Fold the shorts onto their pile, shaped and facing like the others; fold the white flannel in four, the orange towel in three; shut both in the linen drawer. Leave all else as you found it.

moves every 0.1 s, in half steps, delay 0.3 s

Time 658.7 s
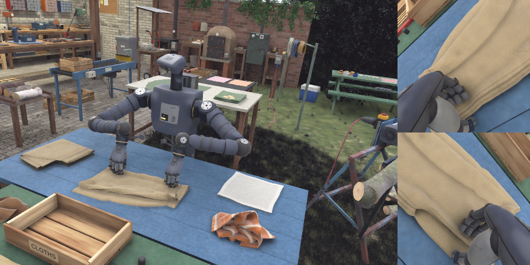C523 R416708588503598520485521403034t515521625i522570625m505571625r488572621l473575609e361674657 L482708567508598519539480590033t515478624i521431625m504430625r488428622l473426609e569664590

Li500497501
Li500496500
R500500500500500500500i500503500 L500500500500500500500
R503502507m500502500 L503502507
R505504518i499503500 L507504517m500498500
R509502526 L512504525
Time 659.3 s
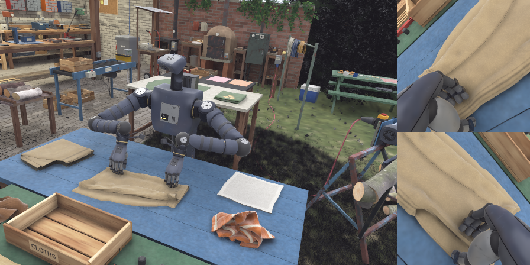C523 R416708588503598520485520403035t515521625i521571625m504571625r488572621l473575609e361674657 L482708568508598519539480590034t515478624i521430626m504429625r488428622l473426609e569664590

R511502530 L512504528
R509504528i500499500 L513504526m500501500
R508504527i501498500m500499500 L512504528
R509504528i501497501 L512506528i501501500
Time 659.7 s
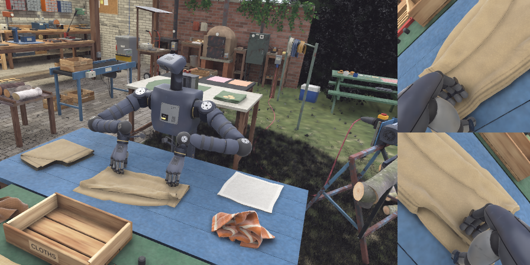C523 R416708590503598520485520403037t515521625i521574625m504573625r488572621l473574609e360675658 L483708570507598518539480590037t515478624i521426625m504427625r488428622l473426609e570664592

R511504530 L512506528i501501501m500502501
R512504528i500497500m500499500 L512504528i501502501
R511504527 L513504526
R506504519 L509506518
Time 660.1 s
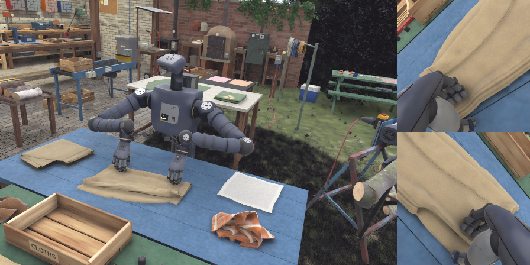C523 R418708596503598519485520403037t515521625i521574625m504573625r488572621l473575609e359676660 L485708575507598518539481590037t515478624i521426625m504427625r488428622l473426609e573664593

Ri500498500 Lm500501499
hold
Li499501499
R502502501 L500504503
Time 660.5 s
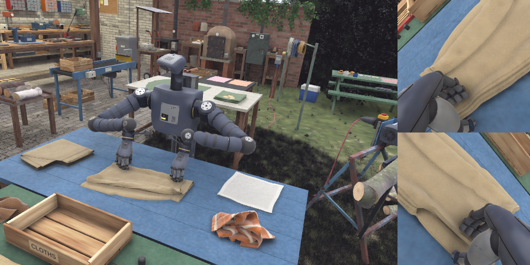C523 R420708601503598519485520403035t515521625i521572626m504572625r488572621l473575609e358676662 L488708581507598518539481590036t515478624i522428626m504428626r488428622l473426609e575663595

R500494503m500500501 L500496503m499500500
R499482502 L502484501
R500470497i500499499 L500470497
R499462494 L498462496
R497464493497500500500i500501500m500500499 L496464492497498500500m501499500
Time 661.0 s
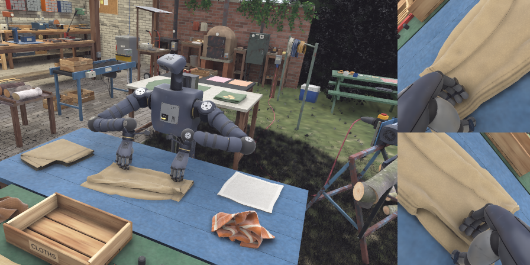C523 R420708602503598520485520403035t515521625i521572626m504572625r488572621l473575609e358676661 L488708581507598518539480590035t515478624i521428625m504429625r488428622l473426609e575663595

R494472488492498501500 L494472491493496503500
R491478482489496502500 L490478486491494503500
R487480476489496502500i500501500 L487480481488492504500
R484482467487498501500 L481482475488492504500
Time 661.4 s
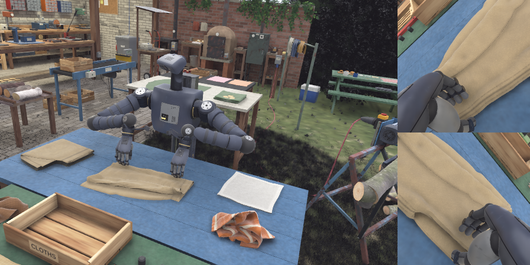C523 R420701601503598519485520403034t515521625i521570625m504572626r488572621l473574609e358673659 L488701580507598518539481590035t515478624i521429625m503429625r488428622l473426609e574661593

R481484460487498501500 L479486471489492505500
R476486454489498502500 L475488466489492505500
R473488447489498502500 L471490461488492504500
R474492446487498501500 L470492459489494502500
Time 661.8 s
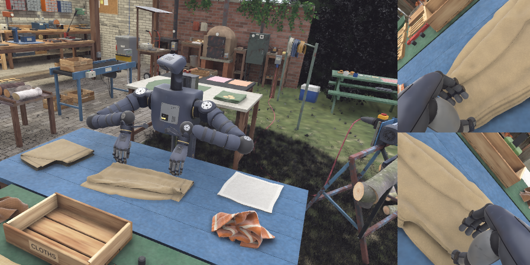C523 R418696595502599511488511401035t515521625i521572625m504572625r488572621l473575609e357671659 L485696576504599510534489593035t515478624i521429625m504428625r488428622l473426609e571661591

R475496448489498502500 L470494459491494503500
R478498455492498501500e498492496 L475498466492496501500
R482498463493498500500 L481500472493496503500e482498490
R489498478 L490500483
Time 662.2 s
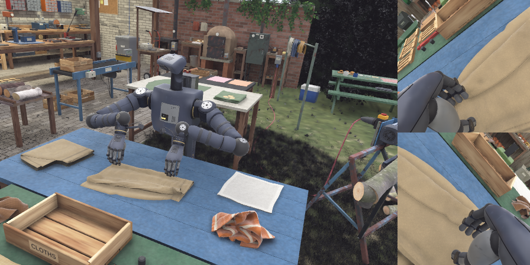C523 R412694584500600503489503401035t515521625i521572625m504572625r488572621l473575609e357670659 L479694567501600503529497596035t515478624i521429625m504428625r488428622l473426609e565663588

R497500493497500500500 L496498495
hold
R502500501
Rt500503500i500497500m500498500r500498500l500497500 L500500500t500498500i500502500m500502500r500503500l500503500
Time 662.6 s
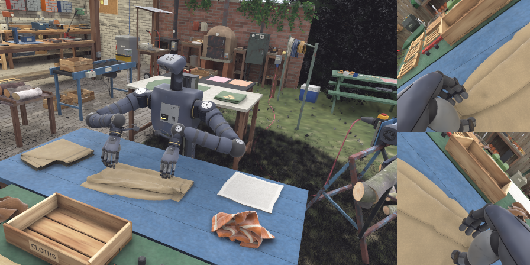C523 R408693576500600498490498400035t515521625i521572625m504572625r488572621l473575609e357669658 L474694561499600498527502596035t515478624i521429625m504428625r488428622l473426609e561663585

R501504496t500506500i500489500m500490500r500490500l500489500 L498504499t500489500i500510500m500511500r500510500l500505500
R505510493l500495500 L497510498t500493499i500503500m500502500r500505500
R506516492t500505500i500494500m500495500r500495500l500495500 L494516498498498499500t500499500m500501500l500501500
R507522490t500505500i500497500m500497500r500497500l500497500 L494520498497496500500t500497500i500504500m500504500r500504500l500505500
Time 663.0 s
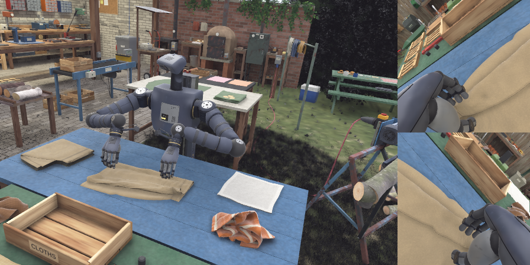C523 R408693576500600497490497401035t515522625i521572625m504571625r488572621l473574609e357669658 L474693561499600498527502596035t515478624i521429625m504428625r488428622l473427609e561663585

R506526487497500500500t500505500i500499500 L494524498t500498500i500504500m500505500
R505528489t501507498i500495499m500497500 L494528498497498500500t500497500m500505500
R505530493t500502500i500500499m500499500 L497530498497498500500t500493498i500504499m500502499l500502500
R502532497i500501500 L498532499t502478492i500511496m500506497
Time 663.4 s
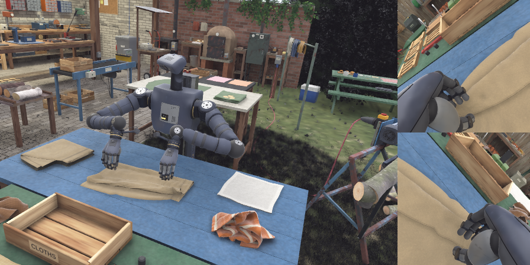C523 R409696574500600497490497401019t515528625i521562626m504563625r487563621l472566609e358670657 L473697560499600497525503597024t515472624i521434625m504433625r488434622l473431609e560665585

R500530500 L500530500500498500500t500500501i500499500m499500500l500501500
R502528501 L500526500t501492498i500505499m500503500
R500522500 L500522500t499511504i500495502m500498502
R500516500 L500518500
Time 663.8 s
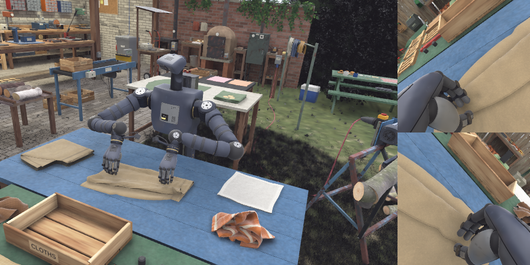C523 R410703572499600496490496401013t515533624i521560625m504561625r487562622l472564609e360674657 L473703560499600496524504597008t516463622i521441624m504439624r488438622l473435609e560668586

R500510500 L500510500
L500504500
hold
Rm500501500 Lm500499500
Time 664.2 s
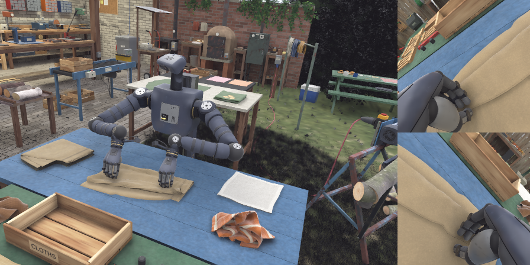C523 R410708572499600496490496401014t515532625i521562625m504561625r487562622l472564609e360676658 L472708560499600496523504597009t515464623i521441625m504439625r488438622l473436609e560670587

Li500498501
hold
R500502500
L500504500
R500504500 L500506500
R500504500
R500506500i500499500 L500506500i501498501m500499501
hold
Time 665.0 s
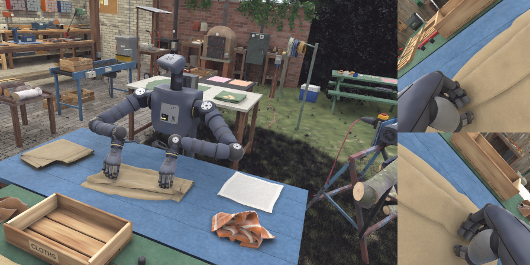C523 R410709572499600496490496401014t515532625i521562625m504561625r487562622l472564609e360676659 L472709560499600496523505597013t515467624i521439625m504439625r488438622l473436609e560671588

L500506500
R500506500
Rt500500499 Li500497500
R500506500500498500500 Lt500501500
hold
R500506500500500500500m500501501 Lt500502501
Rt500499500r500499500l500499500 Lm500498501
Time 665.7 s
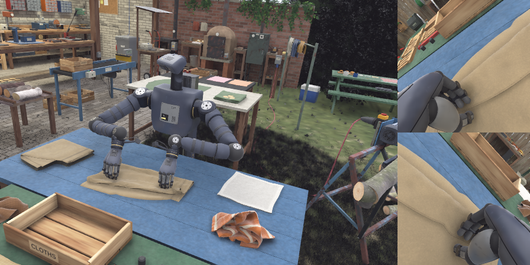C523 R410709572499600496490496401014t515532625i521561625m504561625r487562622l472564609e361677659 L473709560499600495523505597013t515467624i521439626m504439625r488438622l473436609e560671588

Rt500505499i500496499m500499500r500494500l500494500
R498506499t500504499i500498499m500501500r500497501l500496501 L498508499t499510500i500489501m500490500r500493500l500493500
R498506496t500488503i500514503m500516503r499514504l498512502 L498508496t499521500i500479500m500480500r500487500l500487501
R499506494t500465503i500532503m500533503r499536503l497530499 L499506494t500532499i500467499m500470499r500480500l499479500
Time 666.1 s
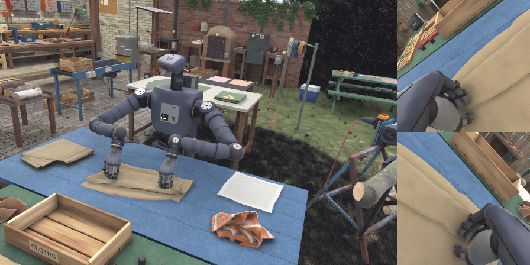C523 R410709572499600495491495401014t515532624i521561625m504561625r487562622l472564609e360677659 L472709560499600495523505597013t515467624i521439625m504439625r488438622l473436609e560671588

R499506492t500457500i500545499m500539502r501539500l499535496 L499506494t501542497i500459496m500464497r500475500l500476498
R499508492t500457495i500541494m500533499r501529497l502530492 L499508492t501547493i500458492m500460494r500477501l500476494
R499510494t501464491i500528491m500527494r501516497l502516494 L497508493t502543488i500466488m500463492r500478500l500482493
R501508496t501473491i500509497m500520494r500510498l502508495 L498506496t502530488i500495499m500486499r500485499l500489495
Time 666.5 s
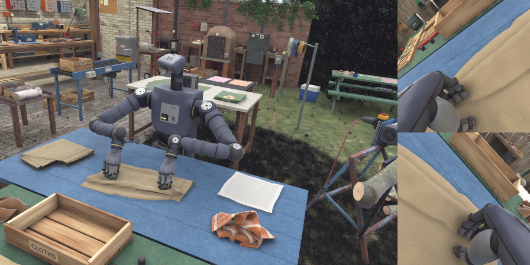C523 R410709572499600495491495401020t515530625i521564627m504567626r487566624l471567611e361677659 L472709560499600495523505597034t514476624i521427625m504427625r488430622l472427610e560671588

R501504496t501483493i500498501 L498502496t501516491i500511505m500506504r500489499
R499502494t501492496i500494502r500504499 L499502494t499502499i500515508m500515507
R499502492t500497498m500496501l500499501 L499502492t498487506m500511504
R499502492t499503501i500497501m500491503r500502499 L499504492t498483509
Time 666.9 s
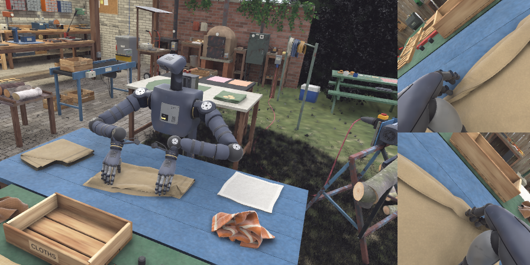C523 R410709570499600496491496401096t515481620i521612622m504611624r488604623l471602603e361677658 L472710558499600496523504597096t517526617i521379616m504378619r488398622l472398603e559671587

R499502494t499511505m500490503 L497504493t499485506
R499504494t499512505l500501499 L499504494t499487505
R499506492t500510504m500495501l500502499 L499506492t500487505
R500506490t500508503m500495501 L500508490t500487504
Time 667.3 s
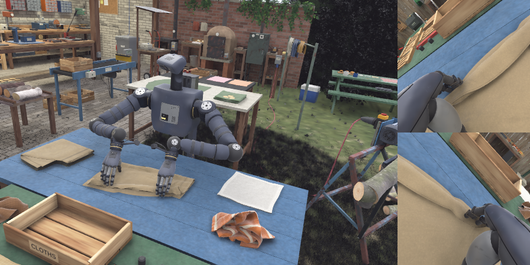C523 R410710569499600495491495401096t516475618i521606624m504613623r488607622l472603603e362677657 L472710557499600496523504597096t516523619i521393624m504393625r488393622l472396602e559671587

R500506490t500508503 L500508490t500486504
R499506492t500508503 L500508490t500486504
R499508492m500497501 L499508492t500486505
R500508490t500507502i501501499m500498501 L499508492t500488504
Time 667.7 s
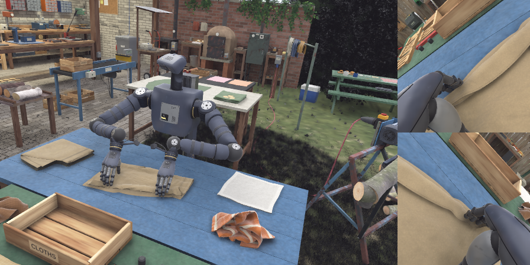C523 R410709568499600495491495401096t515484622i521605624m504607625r488607621l472605602e362677656 L471710556499600497523504597096t515518621i521394624m504393625r488393622l472396602e558671587

R500508490 L498508489
R498508489i501500500 L498510489
R497508491i500499501m500500501 L498510489t500491502
R497508491i500499501 L500508490
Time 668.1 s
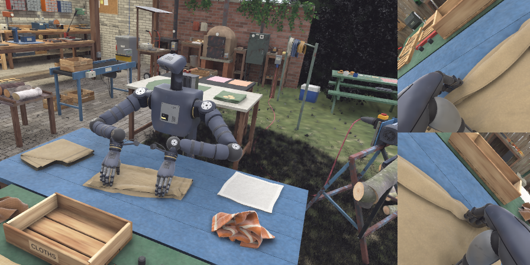C523 R410709567499600495491495401096t515487623i521605624m504605625r488607621l472604602e363676655 L471710555499600497523503597096t515513622i521394624m504393625r488393622l472396602e558671587

R498508489i499500500m500501500 L500508490
R498508489r499500500 L498508489t501492502
R499508492r499500500 L498508489t501493502
R499506492t501504501 L498506489
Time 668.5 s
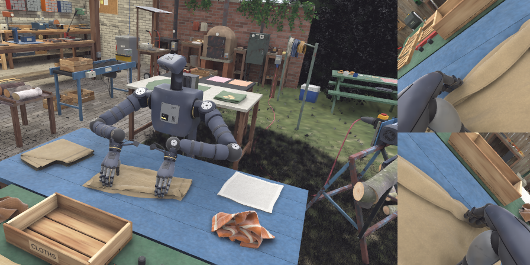C523 R410709565499600495491495401096t515488623i522605624m504605626r488607621l472604602e363676655 L471709553499600497523503597096t514511623i521394624m504393625r488393622l472396602e557671587

R498506489m500501499r501500500 L500506490t501493502
R498508489i500501499 L500508490
R497508491i500500499m500502500 L500508490t501494502
R499506492i500499500 L498508489
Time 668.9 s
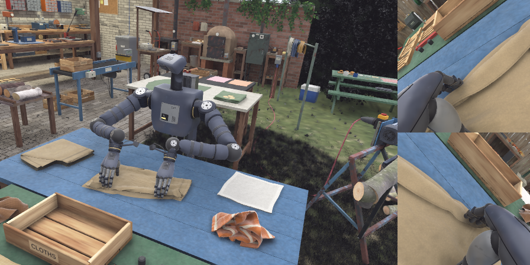C523 R410709564499600495491495401096t515489623i521605624m504605626r487607621l472604602e364676654 L470709552499600497523503597096t515511623i521394624m504393625r488393622l472396602e557671586

R498506489i500497501r500499500 L498508489
Rt501505501i500499501
R499508494i500500501 L499506494
Rt501505501i500501500
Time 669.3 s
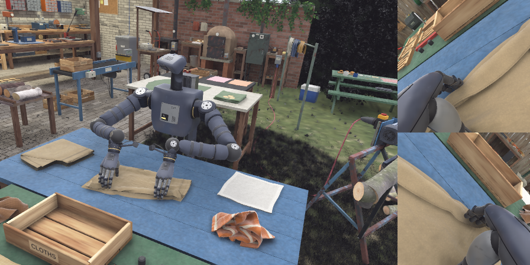C523 R410709562499600495491495401096t515488623i521605623m504607625r488607621l472604602e365676653 L470709550499600497523503597096t515513623i521394624m504393625r488393622l472396602e557671586

Rt501505502i500501500
Rt501505501
Rt500504501m501500500 Lt501493502
Rt500503500i500502499
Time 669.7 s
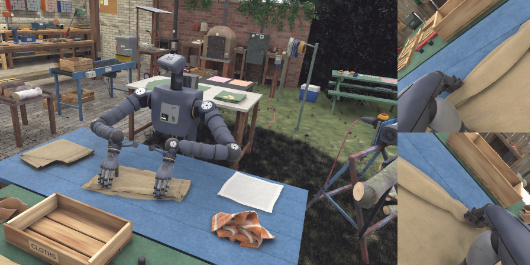C523 R410709561499600495491495401096t515489623i521605624m504607626r488606621l472604602e365676652 L470709550499600497523503597096t515512623i521394624m504393625r488393622l472396602e556671586

Rm500499499
R500506497r500501501
R498502499 L501502496
R498494499m500499500 L500494497
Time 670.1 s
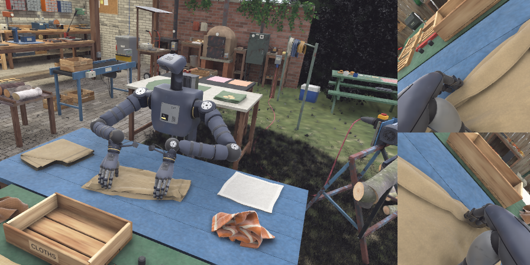C523 R410709561499600495491495401096t515489623i521605624m504607625r488606621l472604602e365676652 L470709550499600497523504597096t515512623i521394624m504393625r488393622l472396602e556671586

R498488499i501504498 L501488498
R498484499 L501484498t501497501
R500482500t500498500i500503499m500500501r500499499 L500480500t500501500
R500482500t500497500 L499482502t499505498
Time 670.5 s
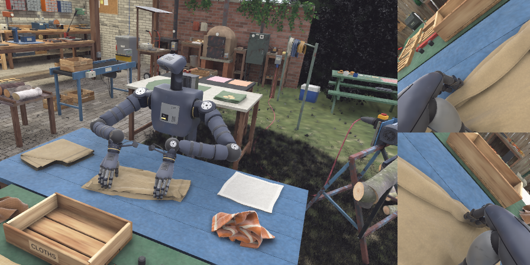C523 R409709561499600495491495401096t515491623i521603625m504606624r488607622l472604602e365676652 L470709549499600497523504597096t516509624i521394624m504393625r488393622l472396602e556670586

R500486500t500497500 L499486502t499505498
R500492500 L500492500
Lt500503499
hold
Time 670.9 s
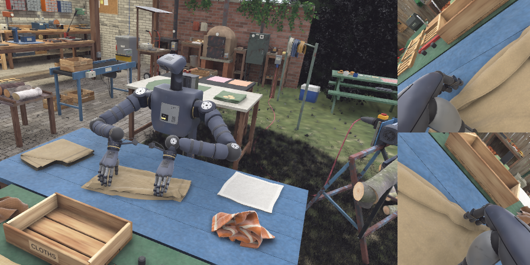C523 R409705561499600495491495401096t515489623i521604625m504606625r488606622l472604602e365674652 L470705549499600496523504597096t516508624i521394624m504393625r488393622l472396602e556669585

Lt500501500
hold
R500498500t500508501i500491501m500492500r500491500l500494503 L500500500t500485502i500508501m500509500r500509500l500506503
Rt500511501i500488501m500488500r500487500l501491505 L498498499t500482501i500512501m500512500r500512500l500508504
R501496498t500512501i500487501m500489500r500488500 L496496499t500485501i500513501m500512500
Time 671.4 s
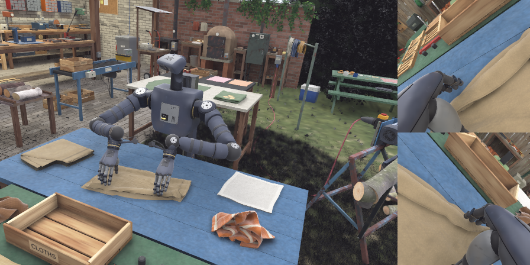C523 R409704561499600495491495401096t515488623i521605624m504606626r488606621l472604602e364674652 L470704549499600496523504597096t515513623i521394624m504393625r488393622l472396602e556669585

R500496497t500512500i500490500m500489500r500488500l500494503 L496496499t500489500i500512500m500512500r500511500l500505502
R498494496t499512500i500490500m500488500r500487500l500492503 L496494499t499487500i500512500m500512500r500511500l501509503
R500494497t499512500i500490500m500488500r500488500l500491502 L493494500t499487500i500512500m500512500r500511500l501516503
R500492497t500512500i500490500m500488500r500488500l500490501 L491494499t500488500i500512500m500512500r500511500l500518502
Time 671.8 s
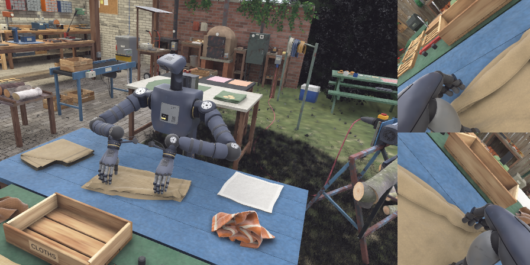C523 R409704561499600495491495401081t516498624i521593626m504596626r488595621l472597606e365674651 L469704549499600496523504597077t516496624i521405625m504404625r488403622l472403606e556669585

R500492497t500511500i500489500m500488500r500488500l500487500 L493492500t500491500i500512500m500512500r500511500l500514501
R501492496t500509500i500488500m500488500r500488500l500488500 L494492498t500492500i500512500m500512500r500512500l500512500
R501494496t500509500i500486500m500487500r500488500l500487500 L494492498t500491500i500512500m500512500r500512500l500512500
R500492497t500509500i500488500m500487500r500490500l500487500 L494492498t500491500i500511500m500512500r500513500l500510500
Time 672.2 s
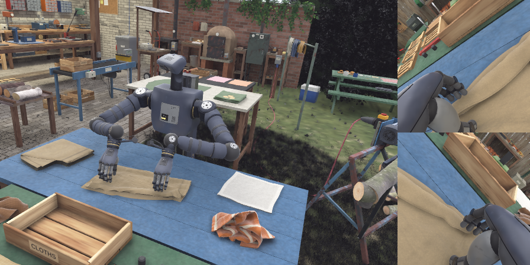C523 R409702560499600495491495401050t515514625i521579626m504580626r488578621l472584609e365673651 L468702549499600496523504597045t515481624i521422625m504421625r488418622l472421609e554669584

R500492497t500510500m500494500r500495500l500492500 L494492498t500497500i500506500m500505500r500506500l500505500
R500492497t500504500i500497499m500499499r500496500l500494500 L493494500t500496500i500504500m500505500r500506499l500503500
R498494496t501510497i500493497m500496498 L493494500t501496499i500503499m500501499l500501500
R498494496t500502500i500499500m500498500r500499500 L494494498t502483495i500509497m500505498r500503500
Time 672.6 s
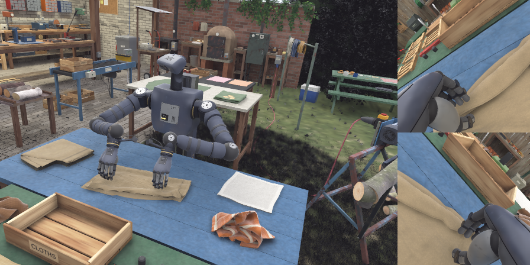C523 R409701559499600495491495401024t515525625i521564626m504564626r488564622l472568609e365672650 L467701548499600496523504597021t515471625i521436626m504436625r488434622l472435609e553668583

R500494497t501509498i500495499m500498500 L494492498t500495498i500503499m500501499
R500492497t502521492i500490496m500496498 L493492500t501488496i500506498m500504499
R500492497t500499500i500502500m499500500 L493492500t499503501i500498501m500499501
R500494497m500501501 L494494498t501493498i500503499m500501500
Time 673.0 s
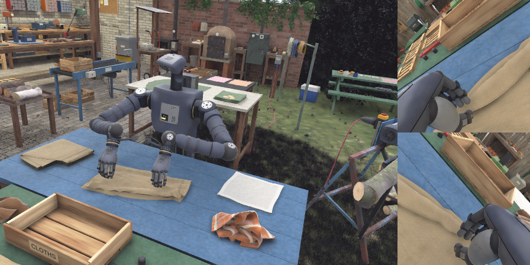C523 R409699558499600495491495401013t515533624i521559625m504561625r488562622l472564609e365671649 L465699548499600496523504597006t516462622i521443624m504439624r488437622l472436609e551668583

R500494497t499489504 L494494498t499510503i500494502m500498501
R498492496 L494492498
R498492496 L494492498
R500494497 L494494498
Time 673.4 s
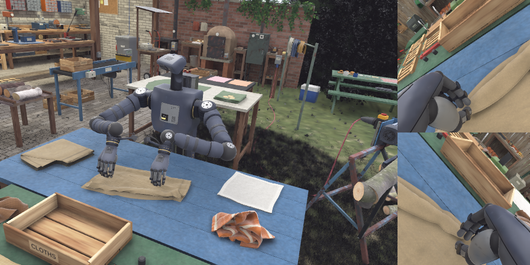C523 R409698558499600495491495401007t516537622i521559624m504561625r488562622l472564609e366671648 L464698548499600496523504597003t516459622i521444624m504440624r488438622l472436609e549668582

R500494497 L493494500
R500494497 L494494501
R501496498 L496496499
R501498498
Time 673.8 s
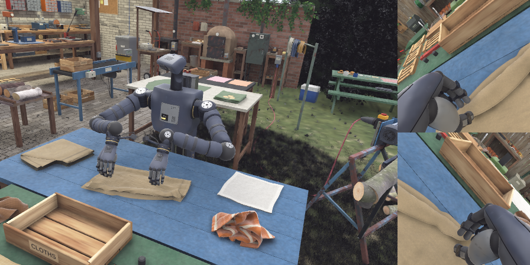C523 R408696557499600495491495401014t515532624i521561625m504562625r488562622l472564609e366670648 L462696547499600496523504597014t515468624i521439625m504439625r488438622l472436609e548667581

hold
L500498500
hold
hold
